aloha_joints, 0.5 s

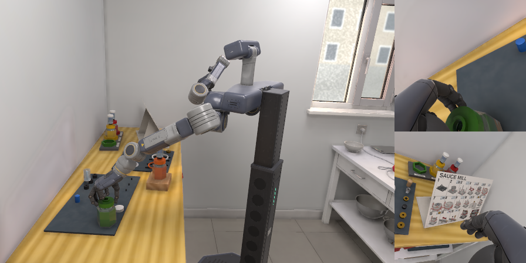R joints -36 103 47 109 -80 -115 -67, 416 -264 402, 0 0 -100, 100 0 0, 96, tips 15 -12 123, 21 106 124, 4 106 125, -13 107 122, -28 104 102. L joints 106 103 -122 93 68 -29 53, 320 627 106, 0 1 -100, -69 -73 0, 54, tips 15 -11 125, 24 -79 125, 7 -81 125, -11 -43 56, -22 -42 51. Torso joints 637. Base. Camera -497 1353 739, 48 -83 -30, -85 -52 6
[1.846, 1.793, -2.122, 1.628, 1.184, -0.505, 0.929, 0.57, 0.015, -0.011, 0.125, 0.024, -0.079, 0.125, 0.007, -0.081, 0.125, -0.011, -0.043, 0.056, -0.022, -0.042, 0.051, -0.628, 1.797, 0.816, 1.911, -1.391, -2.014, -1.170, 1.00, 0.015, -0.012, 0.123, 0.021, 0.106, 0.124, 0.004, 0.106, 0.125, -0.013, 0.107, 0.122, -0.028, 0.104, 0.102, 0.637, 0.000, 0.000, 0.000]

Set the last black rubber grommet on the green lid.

[1.848, 1.796, -2.120, 1.631, 1.187, -0.507, 0.927, 0.71, 0.015, -0.005, 0.125, 0.024, -0.088, 0.125, 0.007, -0.088, 0.125, -0.011, -0.042, 0.059, -0.021, -0.039, 0.055, -0.626, 1.797, 0.817, 1.911, -1.391, -2.015, -1.172, 1.00, 0.015, -0.012, 0.123, 0.021, 0.106, 0.124, 0.004, 0.106, 0.125, -0.013, 0.107, 0.122, -0.028, 0.104, 0.102, 0.637, 0.000, 0.000, 0.000]
